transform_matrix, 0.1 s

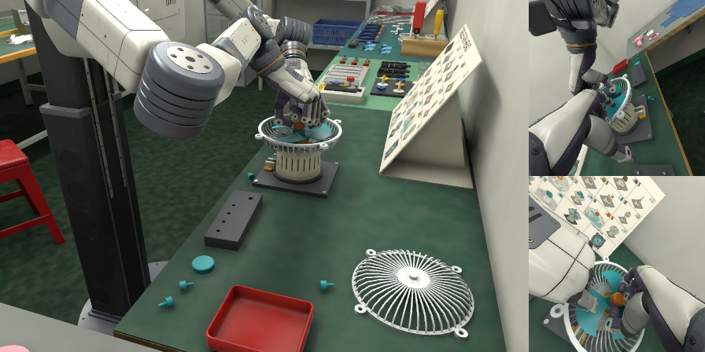R 431 -4 112, 1 -1 -100, 99 12 1, 17, tips 17 24 106, 17 69 107, 6 44 74, -10 40 66, -21 39 60. L 380 77 100, 9 -27 -96, -29 91 -28, 63, tips 15 6 125, 15 -100 125, 6 -43 74, -10 -41 66, -21 -39 60. Base. Camera 628 -820 459, -28 83 -48, 95 32 0
right matrix: -0.120 0.993 0.012 0.431 0.993 0.120 -0.012 -0.004 -0.013 0.010 -1.000 0.112; gripper: 0.017; thumb: 0.017 0.024 0.106; index: 0.017 0.069 0.107; middle: 0.006 0.044 0.074; ring: -0.010 0.040 0.066; little: -0.021 0.039 0.060
left matrix: -0.954 -0.287 0.087 0.380 -0.300 0.915 -0.270 0.077 -0.002 -0.283 -0.959 0.100; gripper: 0.063; thumb: 0.015 0.006 0.125; index: 0.015 -0.100 0.125; middle: 0.006 -0.043 0.074; ring: -0.010 -0.041 0.066; little: -0.021 -0.039 0.060
base: 0.000 0.000 0.000

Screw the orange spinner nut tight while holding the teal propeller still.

right matrix: -0.555 0.832 0.007 0.432 0.832 0.555 -0.010 -0.004 -0.012 0.001 -1.000 0.112; middle: 0.006 0.044 0.073
left matrix: -0.953 -0.293 0.079 0.381 -0.303 0.920 -0.247 0.078 0.000 -0.259 -0.966 0.094; gripper: 0.060; index: 0.015 -0.094 0.126; middle: 0.006 -0.044 0.075; ring: -0.010 -0.041 0.065
